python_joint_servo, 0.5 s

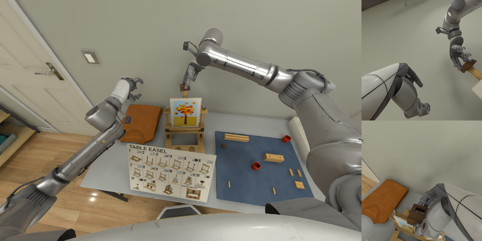R joints 65 46 -54 101 70 -79 81, 687 -92 405, -31 39 -87, 92 -10 -38, 42, tips 14 20 134, 26 78 135, 7 78 135, -11 47 60. L joints 19 39 -35 116 -17 -26 59, 663 131 418, 71 -38 -60, -54 26 -80, 28, tips 14 -20 134, 16 -82 135, 7 -47 80, -11 -44 71. Torso joints 883. Base. Camera 132 -8 825, 62 -7 -79, -11 -99 0
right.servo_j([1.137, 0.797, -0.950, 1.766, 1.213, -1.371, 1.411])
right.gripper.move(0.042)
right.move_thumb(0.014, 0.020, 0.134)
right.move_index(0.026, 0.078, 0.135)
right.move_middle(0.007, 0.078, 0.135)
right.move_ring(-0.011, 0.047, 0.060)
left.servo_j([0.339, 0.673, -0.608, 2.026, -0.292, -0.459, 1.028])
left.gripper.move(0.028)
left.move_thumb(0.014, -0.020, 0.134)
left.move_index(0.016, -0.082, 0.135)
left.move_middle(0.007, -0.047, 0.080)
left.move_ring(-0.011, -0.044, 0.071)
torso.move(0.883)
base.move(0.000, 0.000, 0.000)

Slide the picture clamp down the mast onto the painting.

right.servo_j([1.086, 0.830, -0.939, 1.846, 1.133, -1.320, 1.454])
right.gripper.move(0.028)
right.move_thumb(0.013, 0.037, 0.130)
right.move_index(0.025, 0.071, 0.134)
right.move_middle(0.007, 0.071, 0.133)
left.move_thumb(0.013, -0.019, 0.134)
